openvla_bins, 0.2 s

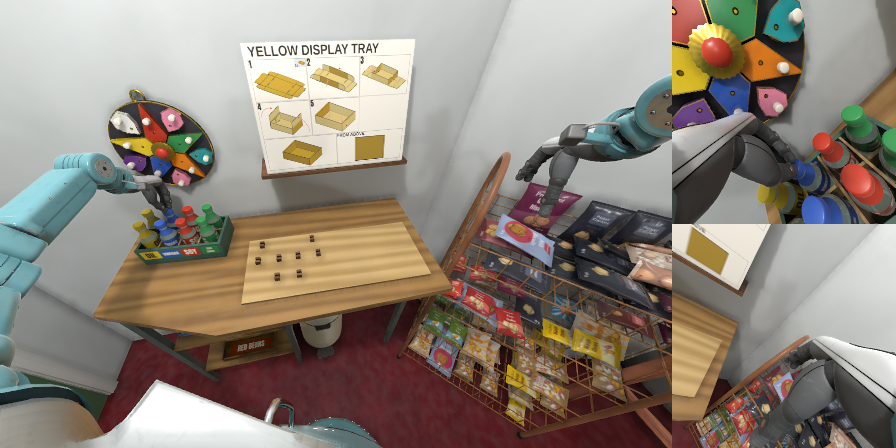R 382 -63 433, 0 72 70, 26 -67 69, 96, tips 15 -12 123, 21 106 124, 4 106 125. L -525 -53 689, 0 70 71, 12 71 -70, 3, tips 15 -38 125, 21 -55 125, 4 -55 125. Base. Camera 595, 0 -72 -70

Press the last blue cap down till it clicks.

128 128 128 128 128 128 255 128 128 128 128 128 128 128 128 128 128 133 131 128 128 128 9 128 128 128 128 128 128 128 128 128 128 128 128
